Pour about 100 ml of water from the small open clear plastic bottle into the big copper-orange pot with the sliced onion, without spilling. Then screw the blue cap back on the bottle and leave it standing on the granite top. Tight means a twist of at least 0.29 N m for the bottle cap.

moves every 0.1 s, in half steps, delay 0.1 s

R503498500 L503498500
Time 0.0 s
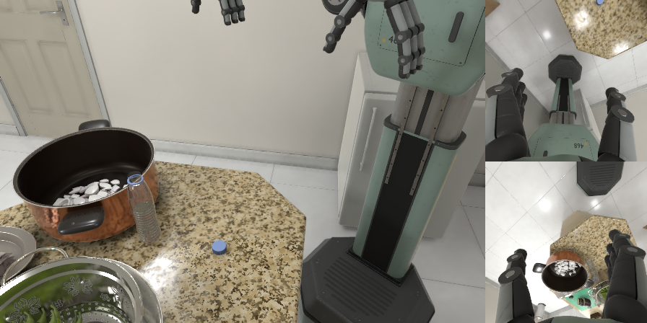C536 R481553478501600500571499430126t500425645i523574647m500574647r477574647e530478536 L552552393501600500429501571126t500576645i523426647m500426647r477426647e626474371

R500504489499500501500t500503500i500496500m500496500r500496500
R495516474497500503500t500507500i500493500m500493500r500493500
R490528460493500504500t500510500i500490500m500490500r500490500
R483536447485502511500t500511500i500490500m500490500r500490500 L504500499
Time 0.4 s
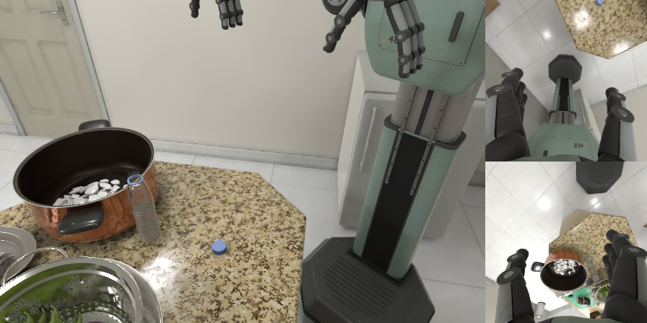C536 R480555474500600499571499430121t500429645i523568647m500568647r477568647e528478535 L552552393501600500429501571126t500576645i523426647m500426647r477426647e626474372

R482538446477502516500t500509499i500489499m500489499r500489499
R485538449471502519500t500507500i500489500m500489500r500489500
R487534451468502522500t500506500i500489500m500489500r500489500
R489532453467502523500t500506500i500489500m500489500r500489500
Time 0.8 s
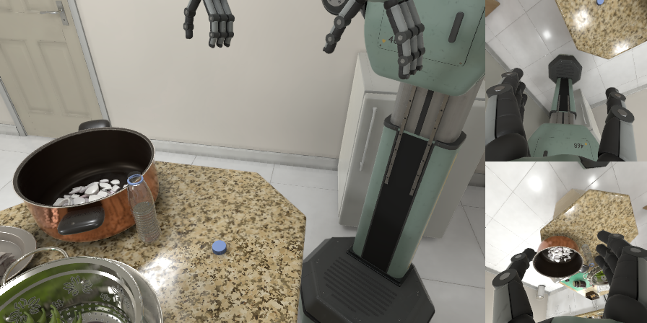C536 R475564462488598482570495429098t500439645i523555647m500555647r477555647e520488541 L552552393501600500429501571126t500576645i523426647m500426647r477426647e626474372

R489530453467502523500t500507500i500496500m500496500r500496500
R489532453468502522500t500508500i500496500m500496500r500496500
R487534454468502522500t500509499i500497500m500497500r500497500
R486536453467502523500t500501500i500498500m500498500r500498500
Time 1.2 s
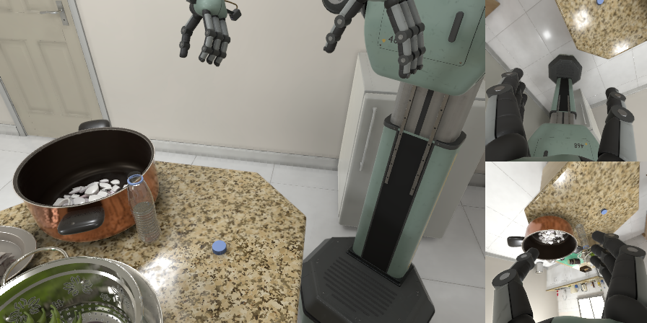C536 R471572451472587459570489430084t500446646i523548647m500548647r477548647e514503551 L552552393501600500429501571126t500576645i523426647m500426647r477426647e626474371

R487534454470502523500t500513500i500491500m500491500r500491500
R487534454470502523500t500500499i500499500m500499500r500499500
R489534453468502522500t500503500e481588515
R490536452468502522500t500506500i500498500m500498500r500498500
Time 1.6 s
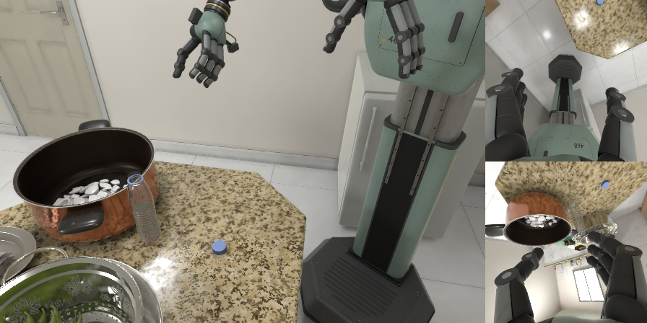C536 R468579440459569441571484432072t500453645i523543647m500543647r477543647e508523556 L552552393501600500429501571126t500576645i523426647m500426647r477426647e626474371

R492536453470502523500t500501500i500501500m500501500r500501500
R494538453470502523500i500501500m500501500r500501500
R493538454477512519500
R492538456488524514500
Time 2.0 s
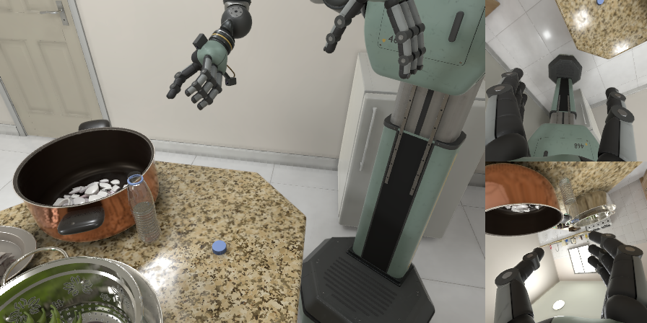C536 R465588429448547429572480434072t500454645i523544647m500544647r477544647e505535557 L552552393501600500429501571126t500576645i523426647m500426647r477426647e626474371

R494538456498530510500
R499540452504536507500e465672401
R502536449507536507500e474642385
R506534445507536507500e478604380
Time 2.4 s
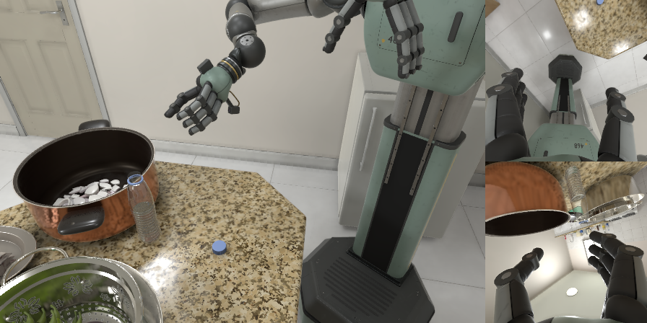C536 R463596419430542443556484419073t500453645i523545647m500545647r477545647e498568543 L552552393501600500430501571126t500576645i523426647m500426647r477426647e626474371

R506536451507538504500e471552384 L506498500
R506538453507538504500e467522377
R504538452507538507500e479514372
R503538451507538507500
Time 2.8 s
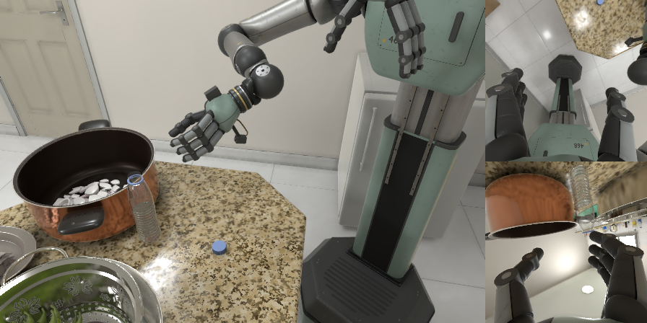C536 R464605408415541466533490406073t500453645i523545647m500545647r477545647e492582517 L552552393501600500429501571126t500576645i523426647m500426647r477426647e626474372

R505540449505538506500
R505540449507536504500
R506540448507536504500
R505544444505538506500
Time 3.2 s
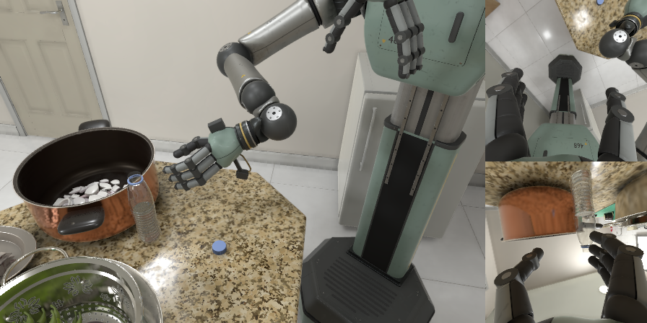C536 R463614397408538494505496400073t500453645i523545647m500545647r477545647e493588490 L552552393501600500429501571126t500576645i523426647m500426647r477426647e626474372

R505544444505532506500
R503544445504524504500
R501538455503514503500
R501530466500508500500
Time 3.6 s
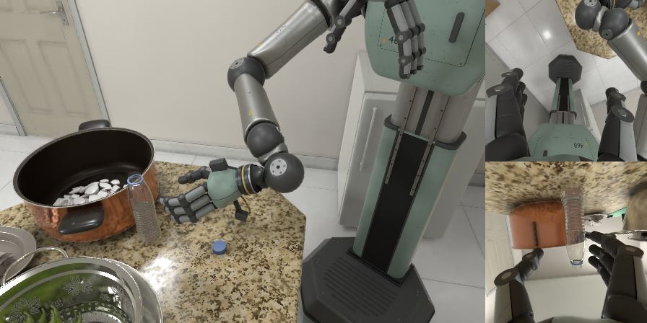C536 R464624385407534516483500401073t500453645i523545647m500545647r477545647e501590465 L552552393501600500429501571126t500576645i523426647m500426647r477426647e626474372

R501518477
R502508490
hold
hold
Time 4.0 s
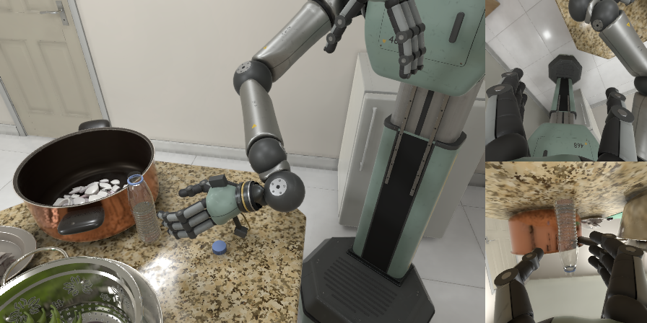C536 R464628381408534518480500402073t500453645i523545647m500545647r477545647e505589457 L552552393501600500429501571126t500576645i523426647m500426647r477426647e626474372

hold
hold
R503498503
hold
hold
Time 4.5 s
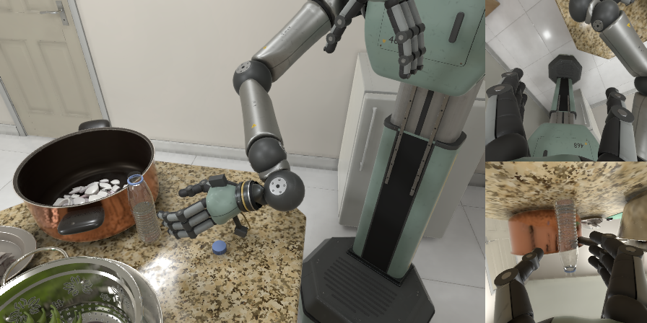C536 R464628381408534518481500402073t500453645i523545647m500545647r477545647e505589457 L552552393501600500429501571126t500576645i523426647m500426647r477426647e626474372

hold
R487502504t500503500i500497500m500497500r500497500
R469506507t500504500i500495500m500495500r500495500
R454510510
R447512511t500503500i500498500m500498500r500498500
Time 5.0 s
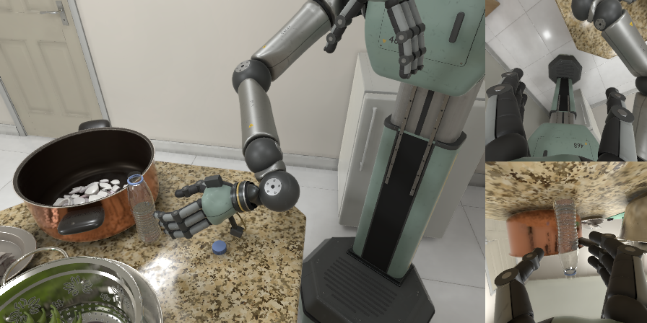C536 R460629381408534518481500402070t500455645i523543647m500543647r477543647e504589458 L553552393501600500429501571126t500576645i523426647m500426647r477426647e626474372

R450510511t500512498i500495499m500495499r500495499
R454510510t500502500i500499500m500499500r500499500
R466508507
R476504506
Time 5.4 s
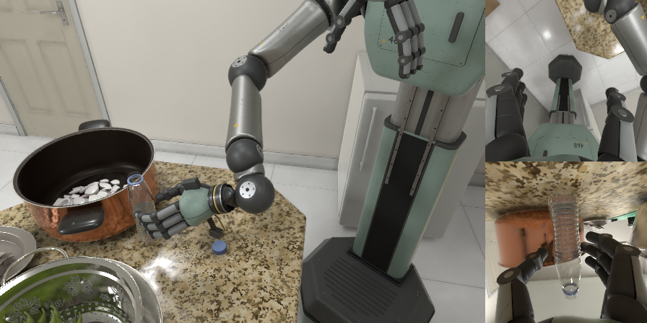C536 R449632383408534518481500402059t500462644i523539646m500539646r477539646e502586459 L552552393501600500429501571126t500576645i523426647m500426647r477426647e626474372

Ri500501500m500501500r500501500
R497498503
hold
hold
Rt500502500i500498500m500498500r500498500
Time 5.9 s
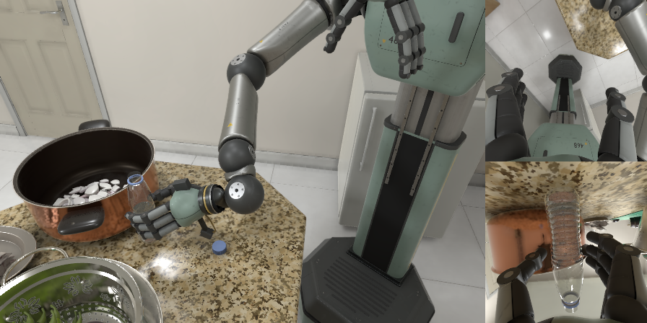C536 R445633384408534518481500402063t500459645i523540647m500540647r477540647e501585459 L552552393501600500429501571126t500576645i523426647m500426647r477426647e626474372

Rt500505500i500495500m500495500r500495500
hold
Rt500505500i500495500m500495500r500495500
Rt500505500i500495500m500495500r500495500
Rt500505500i500495500m500495500r500495500
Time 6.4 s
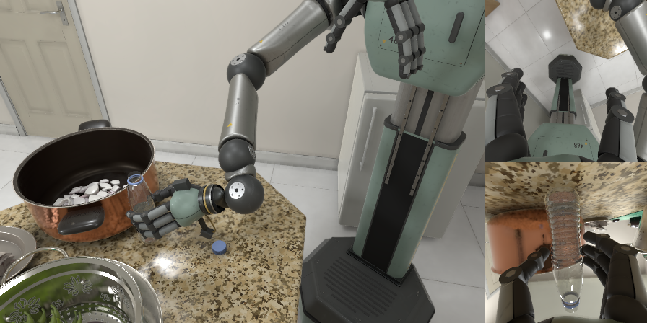C536 R445633384408534518481500402054t500464645i523535647m500535647r477535647e501585459 L552552393501600500429501571126t500576645i523426647m500426647r477426647e626474372

Rt500505500i500495500m500495500r500495500
Rt500505500i500495500m500495500r500495500
Rt500506500i500495500m500495500r500495500
Rt500501500i500495500m500499500r500499500
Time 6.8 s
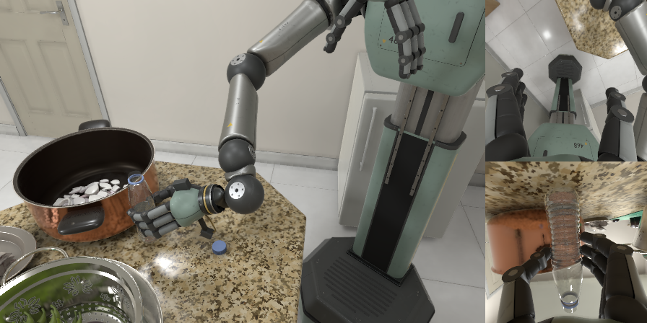C536 R445633384408534518481500402044t500468645i523530647m500530647r477530647e501585459 L552552393501600500429501571126t500576645i523426647m500426647r477426647e626474372

Ri500495500
Rt500504498i500499499m500498499r500498499
Rt500511497i500497499m500494499r500494499
Rt500517495i500494498m500492498r500492498
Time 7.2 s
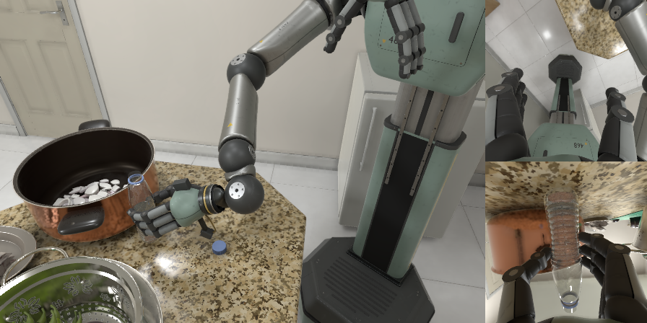C536 R445633384408534518481500402043t500468645i523527647m500529647r477530647e501585459 L552552393501600500429501571126t500576645i523426647m500426647r477426647e626474372

Rt500517495i500492498m500491498r500491498
Rt500515496
Rm500491498
hold
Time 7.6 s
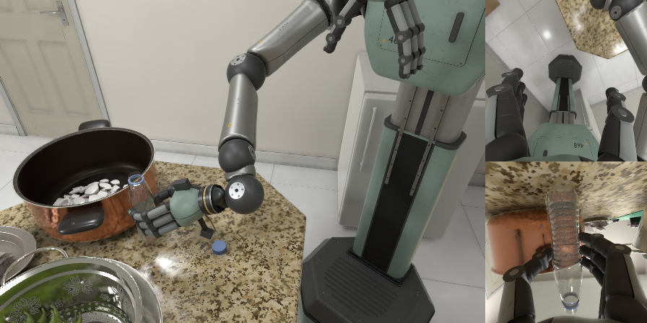C536 R445633384408534518481500402039t500472644i523527646m500528646r477528646e501585459 L552552393501600500429501571126t500576645i523426647m500426647r477426647e626474372

hold
hold
hold
R504496502
hold
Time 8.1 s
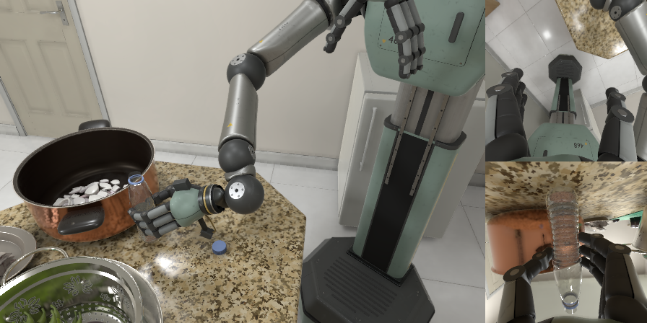C536 R445633384408534518481500402038t500472644i523526646m500528646r477528646e501585459 L552552393501600500429501571126t500576645i523426647m500426647r477426647e626474372

R503496500
hold
hold
R506476500
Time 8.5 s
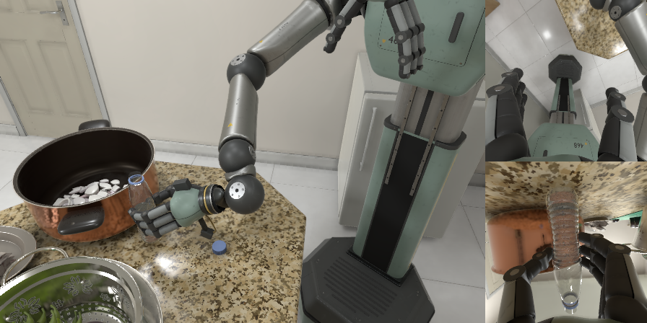C536 R446633384408534518481500402038t500472644i523526646m500528646r477528646e501585459 L552552393501600500429501571126t500576645i523426647m500426647r477426647e626474372

R507454499
R506440497496498501500
R507436496490496501500
R506438495480492499500
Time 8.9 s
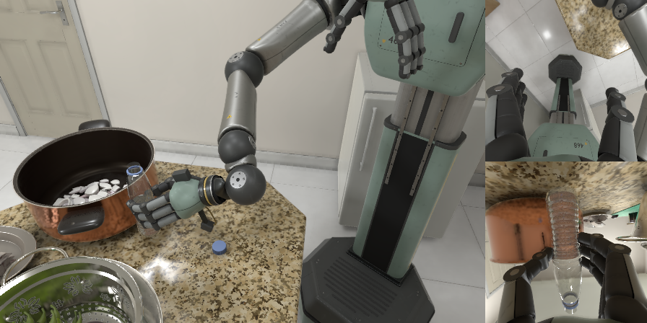C536 R446625383408534517482498402038t500472644i523526646m500528646r477528646e499584461 L552552393501600500429501571126t500576645i523426647m500426647r477426647e626474372

R504446493472490499500
R505452490466488499500
R505454487465486500500
R505456485465486500500
